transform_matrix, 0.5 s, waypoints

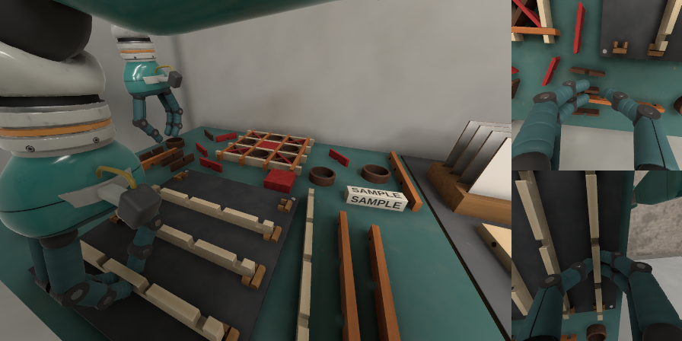R 287 177 863, -8 2 -100, -97 24 8, 3, tips 0 -11 144, 12 9 146, -12 9 146. L 571 299 921, 7 -1 -100, -97 24 -7, 20, tips 0 19 145, 12 -18 147, -12 -18 147. Base. Head 10 30. Camera 197 15 1059, 85 15 -50, 17 -99 0
right matrix: -0.246 -0.966 -0.077 0.287 -0.969 0.245 0.023 0.177 -0.004 0.081 -0.997 0.863; gripper: 0.003; thumb: 0.000 -0.011 0.144; index: 0.012 0.009 0.146; middle: -0.012 0.009 0.146
left matrix: -0.237 -0.969 0.074 0.571 -0.971 0.237 -0.008 0.299 -0.010 -0.073 -0.997 0.921; gripper: 0.020; thumb: 0.000 0.019 0.145; index: 0.012 -0.018 0.147; middle: -0.012 -0.018 0.147
base: 0.000 0.000 0.000
head: 0.170 0.525

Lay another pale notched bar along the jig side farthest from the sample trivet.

right matrix: -0.246 -0.966 -0.077 0.287 -0.969 0.245 0.023 0.177 -0.003 0.081 -0.997 0.852; gripper: 0.000; thumb: 0.000 0.019 0.125; index: 0.012 -0.015 0.133; middle: -0.012 -0.016 0.132
left matrix: -0.237 -0.969 0.074 0.571 -0.971 0.237 -0.008 0.299 -0.010 -0.074 -0.997 0.921; gripper: 0.021; thumb: 0.000 0.018 0.145; index: 0.012 -0.019 0.146; middle: -0.012 -0.019 0.146
